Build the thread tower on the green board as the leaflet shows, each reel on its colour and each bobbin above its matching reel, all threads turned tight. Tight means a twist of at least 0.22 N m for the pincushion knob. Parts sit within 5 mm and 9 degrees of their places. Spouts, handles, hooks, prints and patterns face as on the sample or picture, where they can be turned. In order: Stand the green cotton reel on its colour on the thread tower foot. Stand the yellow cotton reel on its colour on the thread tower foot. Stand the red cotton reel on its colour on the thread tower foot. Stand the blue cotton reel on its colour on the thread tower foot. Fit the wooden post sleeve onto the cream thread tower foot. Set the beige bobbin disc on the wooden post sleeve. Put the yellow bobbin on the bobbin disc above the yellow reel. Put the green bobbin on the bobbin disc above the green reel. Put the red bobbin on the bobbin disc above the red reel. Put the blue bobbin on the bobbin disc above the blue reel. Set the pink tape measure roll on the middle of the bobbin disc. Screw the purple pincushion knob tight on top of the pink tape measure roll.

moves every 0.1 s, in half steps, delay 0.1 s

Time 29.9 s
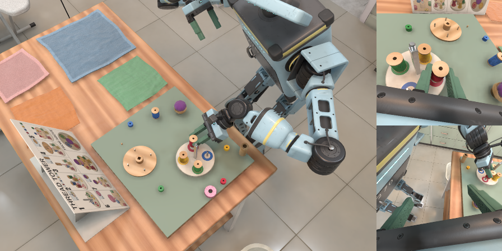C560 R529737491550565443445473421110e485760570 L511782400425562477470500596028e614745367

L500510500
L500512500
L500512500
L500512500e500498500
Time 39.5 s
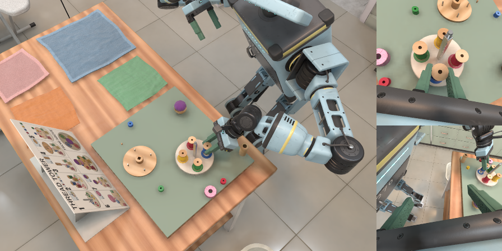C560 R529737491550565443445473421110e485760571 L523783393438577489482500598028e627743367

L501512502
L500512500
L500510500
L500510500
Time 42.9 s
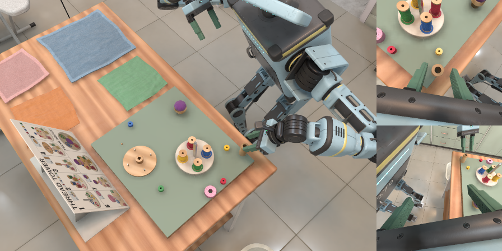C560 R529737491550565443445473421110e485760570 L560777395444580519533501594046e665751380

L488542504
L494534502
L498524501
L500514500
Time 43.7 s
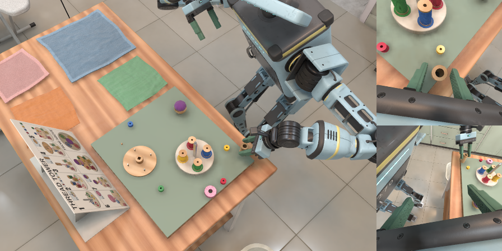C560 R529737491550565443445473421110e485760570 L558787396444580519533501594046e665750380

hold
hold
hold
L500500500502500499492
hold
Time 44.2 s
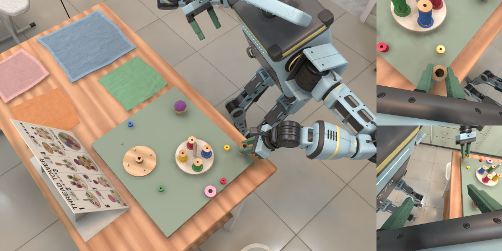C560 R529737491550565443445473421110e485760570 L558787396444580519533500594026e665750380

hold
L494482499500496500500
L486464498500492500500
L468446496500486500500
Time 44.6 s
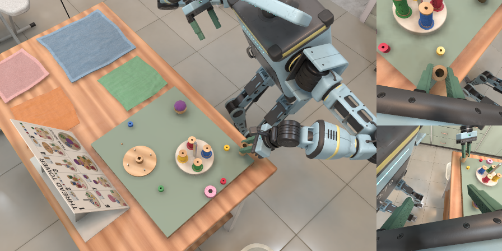C560 R529737491550565443445473421110e485760570 L556783396443581518530500595026e663750379

L451436493500480500500
L435430492498476501500
L424426490498476501500
L417426490500474500500e399458471
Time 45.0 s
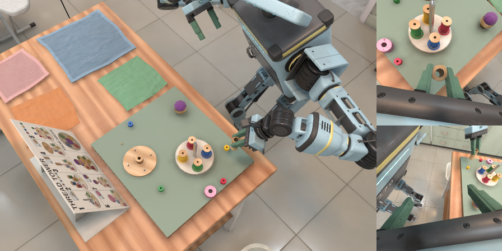C560 R529737491550565443445473421110e485760570 L543768394441580509514500599026e647745371

L414430490500474500500e397452480
L411434489498474501500e399446489
L411442489498474501500
L419452489498478501500
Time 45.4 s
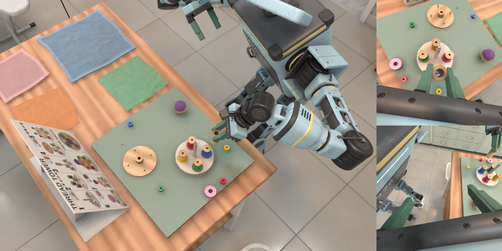C560 R529738491550565443445473421110e485760570 L524754392441581497495500600026e625734368

L428470492500482500500
L449496494501486502500
L468514496501488502500
L486518498
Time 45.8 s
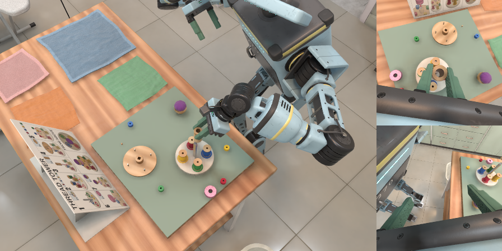C560 R529738491550565443445473421110e485760570 L512752391441581491484499599026e613730369

L496512498498496501500
hold
L500502500
L500502500
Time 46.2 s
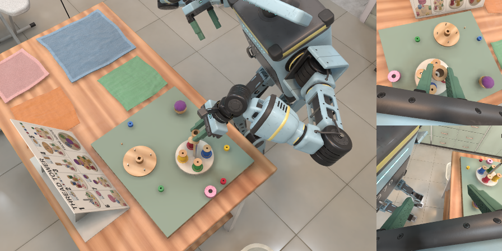C560 R529737491550565443445473421110e485760570 L512754390441580489482500598026e613731369

hold
hold
L500502500
L500504500
L500508500
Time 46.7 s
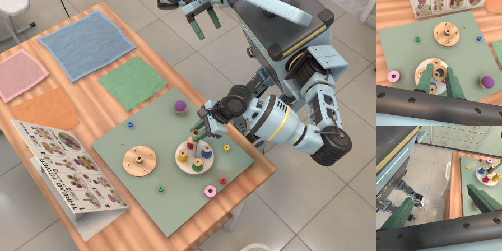C560 R529737491550565443445473421110e485760570 L512754390441580489482500598026e613731369

L500510500
L500512500
L500512500
L500510500
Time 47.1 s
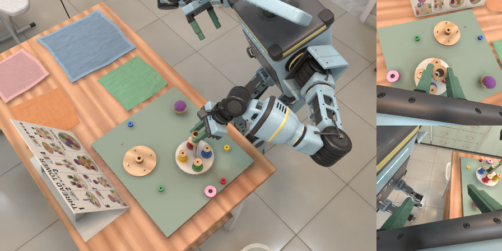C560 R529737491550565443445473421110e485760570 L512756390441580490482500598026e613732369

L500510500
L500512500
L500512500
L500508500
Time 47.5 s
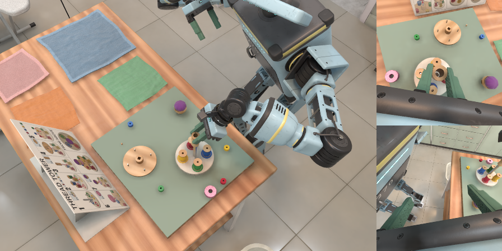C560 R529737491550565443445473421110e485760570 L512759390441580489482500598026e613733369

hold
hold
L500536500
L500574500
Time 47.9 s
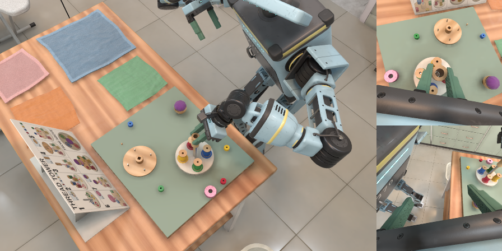C560 R529737491550565443445473421110e485760570 L511760390441580489482500598026e614734368

L500594500e508526494
L500590500
L502568499
L501544502
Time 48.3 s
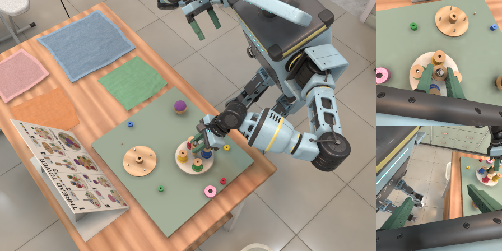C560 R529738491550565443445473421110e485760570 L512779390441580489482500598026e615740368

L500520500
L500506500
hold
hold
L500500500502500499510
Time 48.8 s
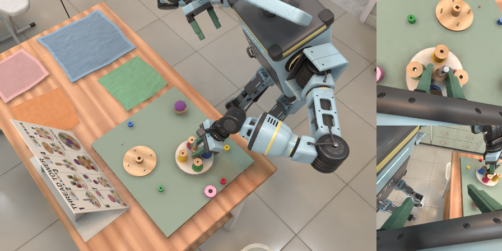C560 R529737491550565443445473421110e485760570 L512783390441580489482500598026e615741368

L500500500502500499508
hold
hold
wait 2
L499482498498494501500
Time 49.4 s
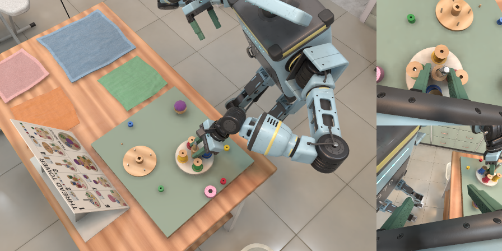C560 R529737491550565443445473421110e485760570 L512783390442581490482499598034e615741368

L498462497498488501500
L489442498498482501500
L476430497498476504500
L450436496498470504500e436462516
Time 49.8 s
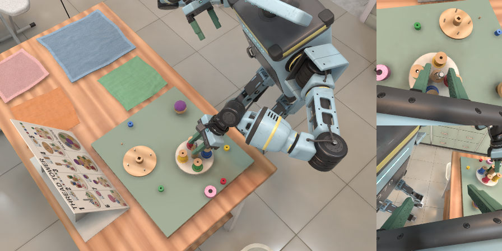C560 R529737491550565443445473421110e485760570 L510774390442580483472500596034e613738368

L426452496498468504512e410462525
L409480496497466502500e397474531
L404510497497466502500e395490538
L404530497496466505500e398498543
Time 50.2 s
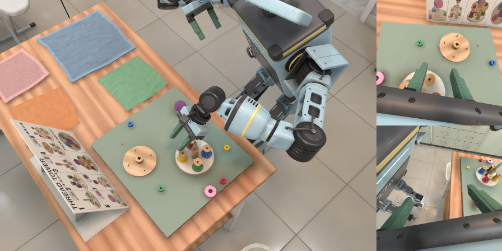C560 R529737491550565443445473421110e485760570 L491767389447578466447500585046e589731375

L411542495496466505500
L413546495496466505500
L416554496498468504500
L427554498498472504500
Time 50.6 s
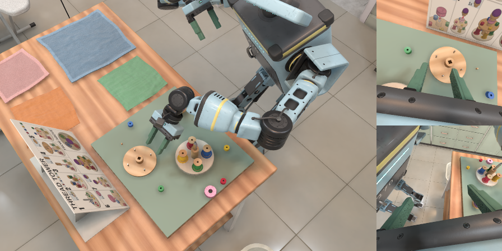C560 R529737491550565443445473421110e485760570 L472777388456576453427500568046e568734387

L443548496498476504500
L464536498498482504500
L482526498498490501500
L492514499498496501500
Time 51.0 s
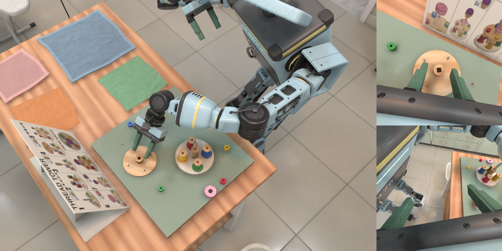C560 R529737491550565443445473421110e485760570 L463785388462575446418499558046e558739396

hold
L500500500
hold
L499502498
L495520493
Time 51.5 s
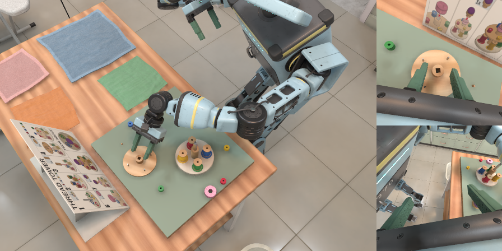C560 R529737491550565443445473421110e485760570 L463785387461574446418499557046e558740397

L492536489
L493540490
L495530493
L498518497
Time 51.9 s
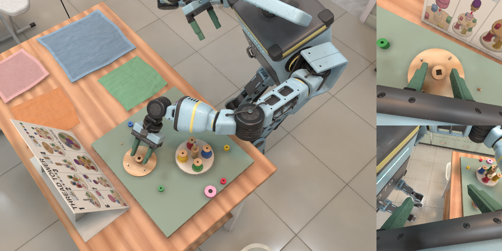C560 R529738491550565443445473421110e485760570 L461793385461575446418499557046e557744397

L500510500
L501506502
hold
hold
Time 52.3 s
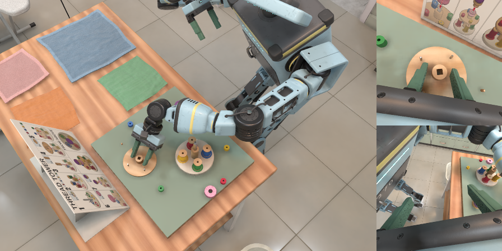C560 R529737491550565443445473421110e485760570 L461794385461574446418499557046e557745397

L500500500500500500473
hold
hold
hold
hold
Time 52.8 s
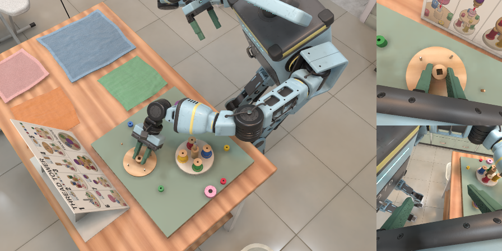C560 R529737491550565443445473421110e485760570 L461794385461574446418499557027e557745397

hold
L500482500500502500500
L504462499500504500500
L516440501500506500500
L530428504500508500500e534452471
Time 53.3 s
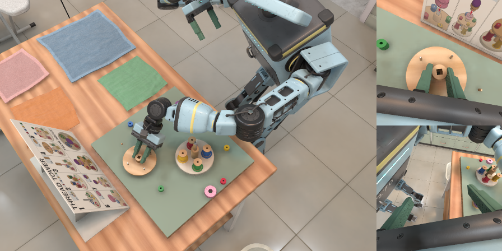C560 R529738491551565443445473421110e485760570 L461790385461574446419499558027e558743396

L547420504500508500500e547450462
L562422505500510500500e555456456
L574430504502510499500
L582436505502510499500
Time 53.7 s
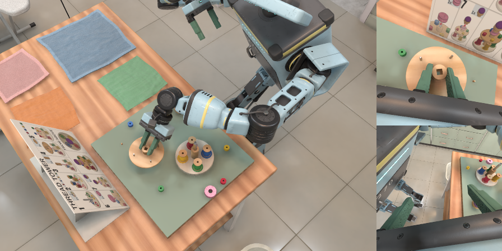C560 R529737491551565443445473421110e485760570 L473772387456574449424499565027e571731386

L588442506500510500500
L591448507500510500500
L596456508500512500500
L596466508499512498500
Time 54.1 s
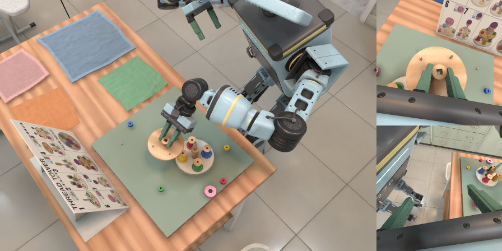C560 R529737491551565443445473421110e485760570 L492760388452574453429499571027e588727377

L588480506500508497500e576494473
L572496505502506499500e568498479
L551512503500506500500
L530524501
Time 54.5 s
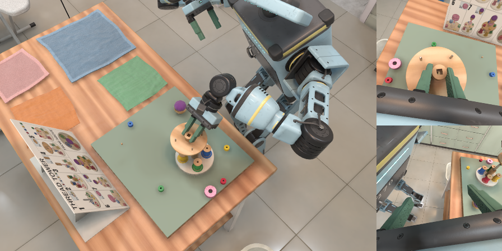C560 R529738491551565443445473421110e485760570 L510757390449574456434499575027e603727372

L511520502502502499500
L503514500502502499500
L500506500
hold
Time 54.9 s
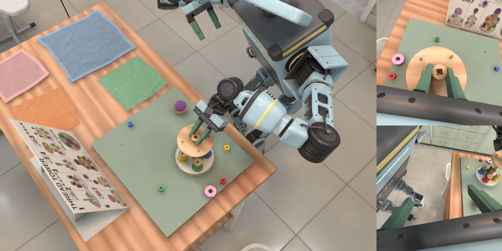C560 R529737491550565443445473421110e485760570 L512760390448574457435499576027e604729371

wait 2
L500502500
L501506502
L501508502
L500510500
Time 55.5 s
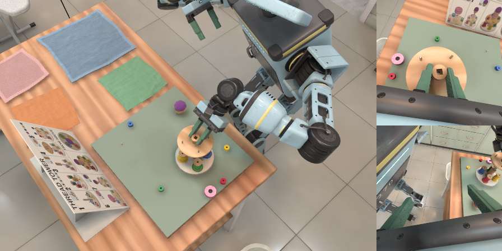C560 R529737491550565443445473421110e485760570 L512761390448574457435499576027e604729371

L500510500
L500510500
L500512500
L500512500
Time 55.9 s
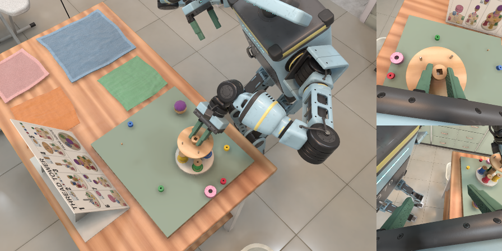C560 R529737491550565443445473421110e485760570 L512764390448574457435499576027e604731371

L500512500
L500510500
L500510500
L500510500
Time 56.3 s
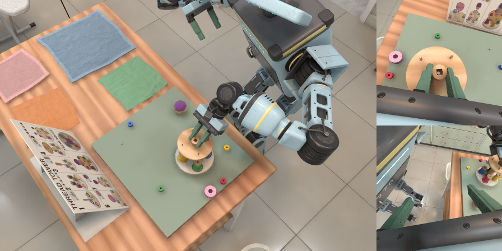C560 R529737491550565443445473421110e485760570 L512766390448574457435499576027e604732370

L500512500
L500512500
L500512500
L501510502
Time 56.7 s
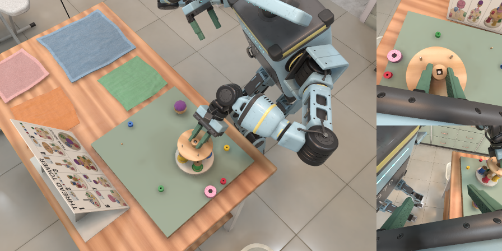C560 R529737491550565443445473421110e485760570 L512769390448574457435499576027e604733370

L501510502
L500512500
L500512500
L500510500
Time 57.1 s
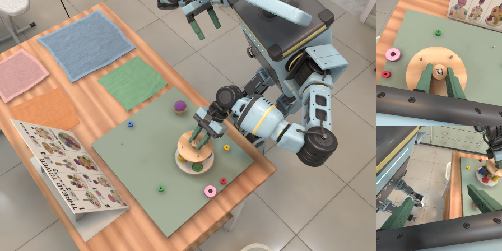C560 R529737491550565443445473421110e485760570 L512771390448574457435499576027e604734370

L500510500
L500512500
L500512500
L500510500
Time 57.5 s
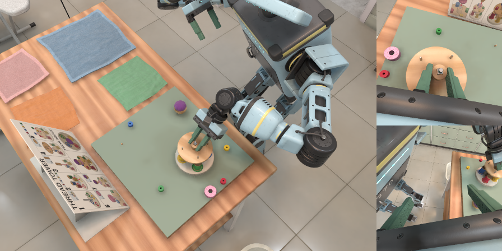C560 R529737491550565443445473421110e485760570 L512774390449574457435499576027e604735370

L500506500
hold
hold
L501500502500500500510
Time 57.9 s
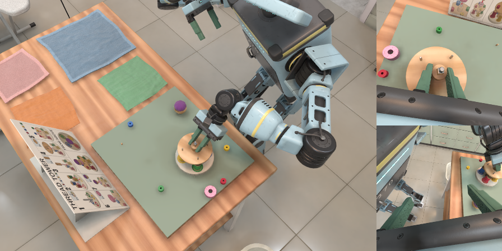C560 R529737491550565443445473421110e485760570 L512775390448574457435499576027e604736370

L501500502500500500507
hold
hold
hold
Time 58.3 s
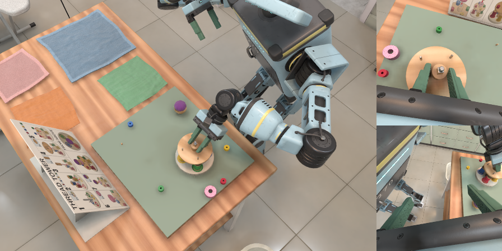C560 R529737491550565443445473421110e485760570 L512775390448574457435499576034e604736370

hold
L500488500499506498500
L501476502500512497500
L509462506501518494500e522482499
L521456509503524493500e533482498
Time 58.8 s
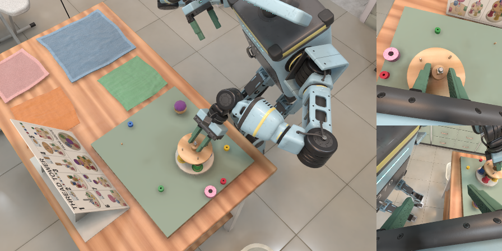C560 R529738491551565443445473421110e485760570 L513772390447575461440500580034e606734370

L541472513503528490500e554492493
L559500517505530489505
L563520519503532490500
L560534519503532490500
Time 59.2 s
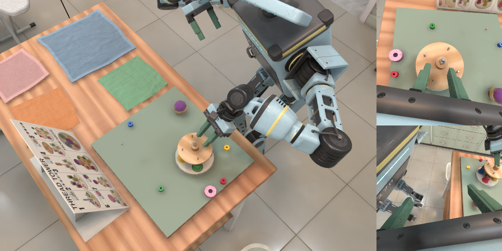C560 R529738491550565443445473421110e485760570 L522768393445579474458501591039e620735368

L557546518505532489500
L556550517505532489500
L553550516505532489500
L550552516503532490500
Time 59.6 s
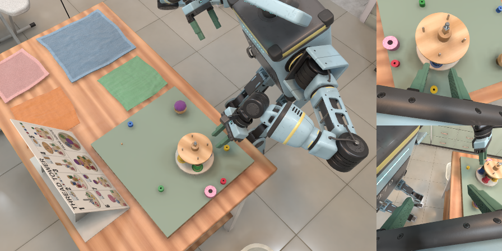C560 R529737491550565443445473421110e485760570 L535777397447584489482502598039e634741368

L542548514503528490500
L535542512503524490500
L522530507501516494500
L511520505500510497500
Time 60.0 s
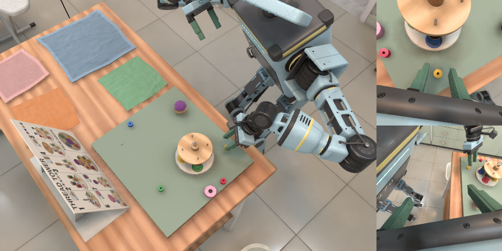C560 R529737491550565443445473421110e485760570 L543787400451587501502500600039e641745370

L504510502
hold
hold
L494516499
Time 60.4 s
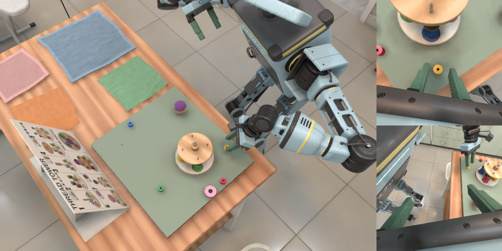C560 R529737491550565443445473421110e485760570 L544789400452588502505500600039e642745370

L490530500
L490532500
L496524501
L498514501
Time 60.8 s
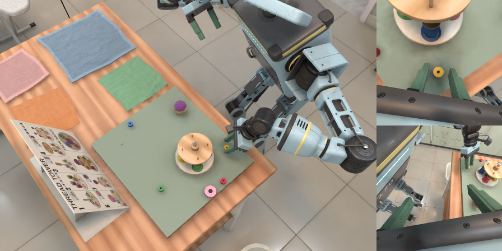C560 R529738491550565443445473421110e485760570 L543794400452588502504500600039e640746369

L500508500
hold
hold
L500500500500500500473
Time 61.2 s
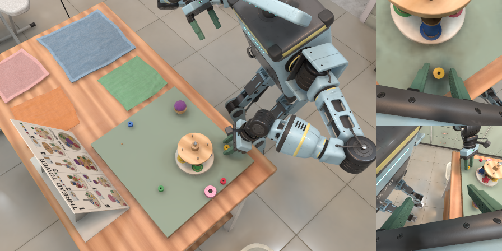C560 R529737491550565443445473421110e485760570 L543796400452588502504500600039e640746369

hold
hold
hold
hold
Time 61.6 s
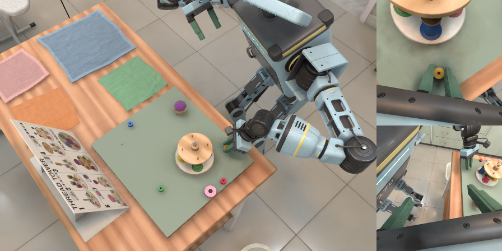C560 R529737491550565443445473421110e485760570 L543796400452588502504500600020e640746369

hold
L498482501500500500490
L494462502500498500500
L485444503500496500500e479480495
L473432507500494500500e463472492
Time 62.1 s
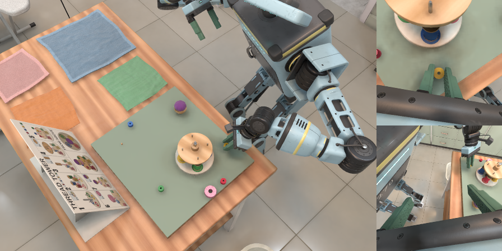C560 R529737491550565443445473421110e485760570 L541789401452588501503500600020e638744369

L456422507500494500500e445464495
L443422506500494500500e430462495
L430424501500494500500e421456500
L423434496500494500500
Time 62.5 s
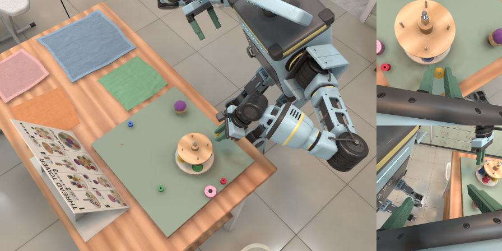C560 R529738491551565443445473421110e485760570 L529772402452588500498500600020e624736368

L419440486500494500500
L417450476500494500500
L416464461500492500500
L416484451498492501500
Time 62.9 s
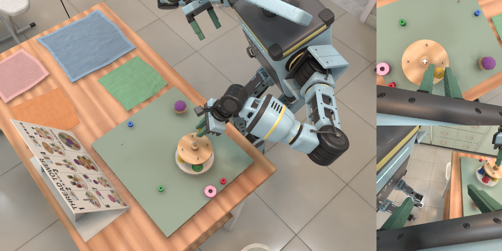C560 R529737491550565443445473421110e485760570 L511761397453588498494499600020e607730370

L435514453500494503500e460498509
L458538461500496503500
L480542475498496501500
L494538487
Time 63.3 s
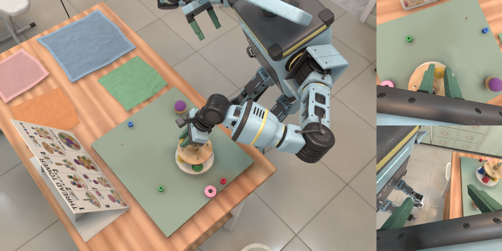C560 R529738491550565443445473421110e485760570 L501767389452588496490499599020e600731371

L498526497500498500500
L500514500
L500506500
hold
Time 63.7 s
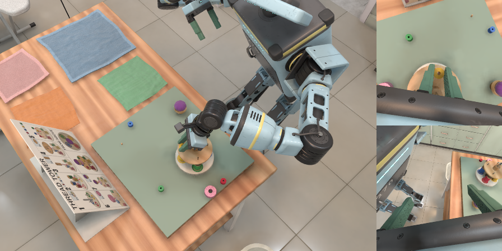C560 R529737491550565443445473421110e485760570 L500770388452588495489499599020e600732371

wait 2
L500502500
L500504500
L500508500
L500510500
